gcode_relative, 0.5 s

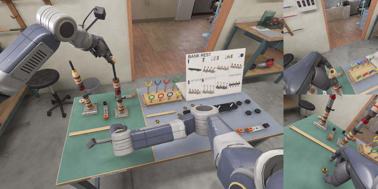R 420 54 48, 0 17 -99, 100 0 0, 27, tips 15 18 124, 15 75 126, 7 44 74, -10 40 66, -21 39 59. L 620 7 369, 0 -47 -88, -100 0 0, 14, tips 16 -24 124, 15 -63 126, 7 -44 67, -10 -41 59, -22 -41 54. Base. Head -12 45. Camera 114 -16 651, 69 -15 -71, -21 -98 0

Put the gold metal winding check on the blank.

T1 G91 G1 X0.0 Y0.1 Z-30.0 A0.0 B0.0 C0.0 S16.6
T1 M100 (thumb) 0.1 5.6 -0.5
T1 M100 (index) 0.6 -7.8 -1.0
T2 G91 G1 X-0.5 Y0.1 Z-16.3 A0.0 B0.0 C0.0 S0.0
